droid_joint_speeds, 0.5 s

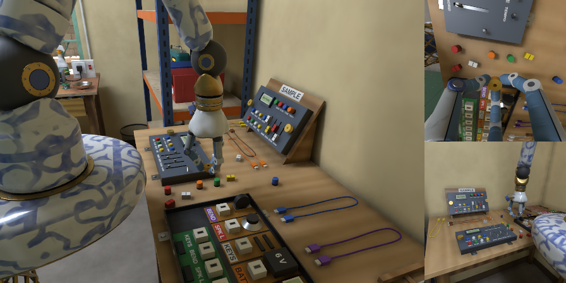R joints -44 31 -37 134 42 27 -6, 383 64 85, 1 0 -100, 93 -37 1, 18, tips 0 -17 146, 15 9 146, -14 9 146. Torso joints 575. Base. Camera 200 -479 426, 30 85 -43, 95 -32 1

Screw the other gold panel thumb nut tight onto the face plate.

[0.26, -0.08, 0.44, -0.12, -0.52, -0.04, -1.39, 0.97, 0.000, 0.000, 0.000, 0.000, 0.000, 0.000, 0.000, -0.002, 0.000, 0.000, 0.000, 0.000, 0.000]
